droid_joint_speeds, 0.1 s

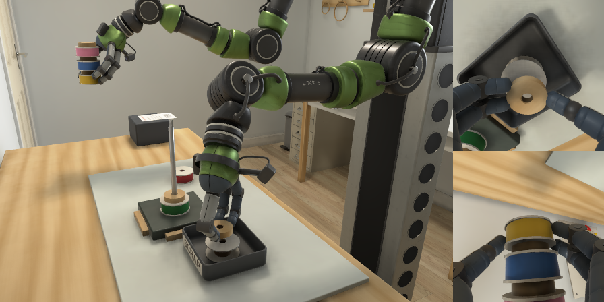R joints 7 18 96 -12 -59 -111, 728 -261 248, 58 35 -73, -52 86 0, 50, tips 0 -33 145, 12 34 147, -12 34 147. L joints 1 14 80 -30 -66 -129, 601 283 56, 0 0 -100, 69 73 1, 34, tips 0 26 129, 12 -25 130, -12 -26 130. Torso joints 752. Base. Camera 808 758 388, -39 -85 -34, -91 42 0

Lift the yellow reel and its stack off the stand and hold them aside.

[0.00, 0.00, 0.00, 0.00, 0.00, 0.00, 0.72, 0.000, 0.000, 0.000, 0.000, 0.000, 0.000, 0.000, 0.000, 0.000, 0.04, 0.00, 0.21, 0.13, -0.20, -0.16, 0.84, 0.000, 0.000, 0.000, 0.000, 0.000, 0.000, 0.000, 0.000, 0.000, 0.000, 0.000, 0.000, 0.00]
